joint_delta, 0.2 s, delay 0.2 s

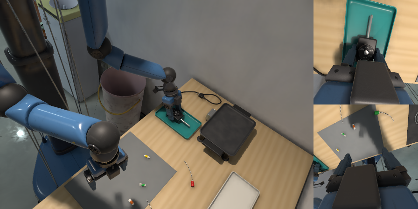R joints -26 22 85 0 -108 26, 515 0 224, 0 0 -100, 0 -100 0, 94. L joints 51 -5 81 18 -59 -48, 360 468 27, 40 7 -91, 18 -98 0, 53. Torso joints 845. Base. Camera 764 -110 892, -44 47 -76, 61 78 13

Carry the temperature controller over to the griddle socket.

R500500501500500500500 L523502534499459494490
